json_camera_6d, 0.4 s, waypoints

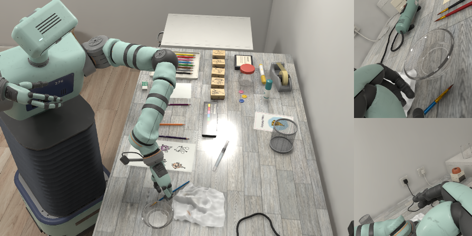R -341 -70 1044, 76 -10 64, 59 52 -62, 81, tips 13 -10 103, 18 89 104, 3 90 105. L -44 242 1203, 4 77 63, -62 -48 62, 9, tips 14 -24 90, 15 -55 91, 5 -37 63. Camera 1004, 0 -74 -67
{"right": {"position": [-0.341, -0.070, 1.044], "rotation": [0.273, -0.846, -0.458, 0.588, 0.523, -0.617], "gripper": 0.081, "thumb": [0.013, -0.010, 0.103], "index": [0.018, 0.089, 0.104], "middle": [0.003, 0.090, 0.105]}, "left": {"position": [-0.044, 0.242, 1.203], "rotation": [-0.784, 0.415, -0.462, -0.620, -0.481, 0.620], "gripper": 0.009, "thumb": [0.014, -0.024, 0.090], "index": [0.015, -0.055, 0.091], "middle": [0.005, -0.037, 0.063]}}

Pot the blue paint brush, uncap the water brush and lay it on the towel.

{"right": {"position": [-0.342, -0.070, 1.044], "rotation": [0.272, -0.847, -0.456, 0.588, 0.522, -0.618], "gripper": 0.081, "thumb": [0.013, -0.010, 0.103], "index": [0.018, 0.089, 0.104], "middle": [0.003, 0.090, 0.105]}, "left": {"position": [-0.042, 0.260, 1.222], "rotation": [-0.784, 0.415, -0.462, -0.620, -0.481, 0.620], "gripper": 0.009, "thumb": [0.015, -0.024, 0.090], "index": [0.015, -0.055, 0.091], "middle": [0.005, -0.037, 0.062]}}
